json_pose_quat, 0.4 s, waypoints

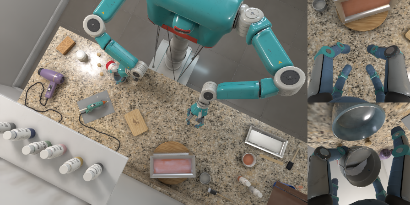R 447 -251 82, 16 -72 -67, 57 -49 66, 52, tips 0 -33 122, 76 0 122, 0 32 122, -75 0 122. L 528 269 181, 64 9 -76, 63 -63 46, 46, tips 0 29 123, 29 0 123, 0 -30 123, -29 0 123. Camera 624 88 1173, -10 -5 -99, -44 90 0
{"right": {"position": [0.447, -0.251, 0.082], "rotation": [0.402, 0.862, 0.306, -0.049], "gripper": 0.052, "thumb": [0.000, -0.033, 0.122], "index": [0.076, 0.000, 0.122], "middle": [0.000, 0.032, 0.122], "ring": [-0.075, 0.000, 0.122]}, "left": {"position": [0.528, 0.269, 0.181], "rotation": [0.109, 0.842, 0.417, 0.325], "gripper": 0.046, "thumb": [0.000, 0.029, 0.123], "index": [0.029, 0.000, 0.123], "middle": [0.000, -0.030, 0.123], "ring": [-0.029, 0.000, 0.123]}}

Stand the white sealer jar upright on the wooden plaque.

{"right": {"position": [0.447, -0.252, 0.084], "rotation": [0.435, 0.840, 0.312, -0.083], "gripper": 0.038, "thumb": [0.000, -0.005, 0.110], "index": [0.075, 0.000, 0.122], "middle": [0.000, -0.006, 0.102]}, "left": {"index": [0.030, 0.000, 0.123], "ring": [-0.030, 0.000, 0.123]}}
